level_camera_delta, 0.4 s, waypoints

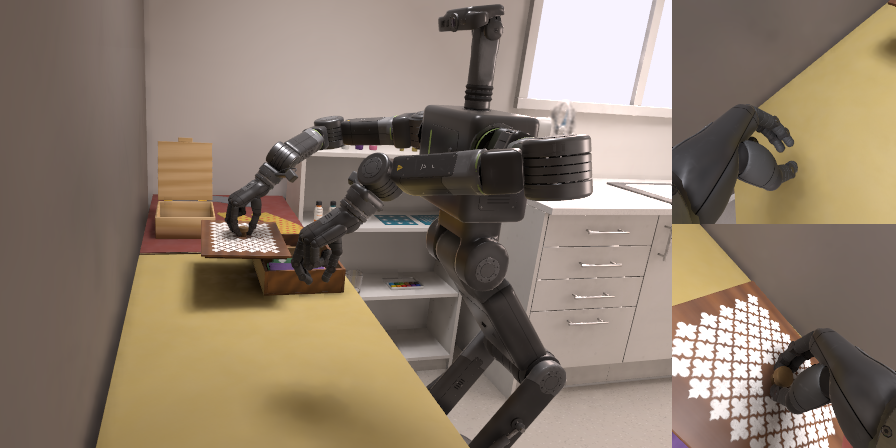R -215 442 1389, -4 100 -1, -87 -4 -49, 14, tips 15 30 124, 23 61 125, 6 58 125, -10 43 57, -22 42 51. L -8 383 961, 0 100 0, 97 0 25, 18, tips 15 -30 124, 24 -63 125, 7 -64 125, -10 -40 66, -21 -39 60. Base. Camera 587, 2 28 96, 100 -7 0

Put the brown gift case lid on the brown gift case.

R584501555500499503486t500509498i500497499m500495497r500500500l500500500 L500500500500500500499t500500500i500500500m500500500r500500500l501500499 B500500500
